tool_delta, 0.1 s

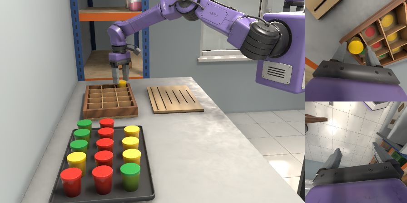R 709 124 1521, 0 100 0, -84 0 -53, 94. L -145 351 1247, 0 100 0, -57 0 -82, 56. Base. Camera 425, 0 35 94, 100 1 0

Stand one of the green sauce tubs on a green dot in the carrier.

R501500500 L519540466500498500500 B500500500
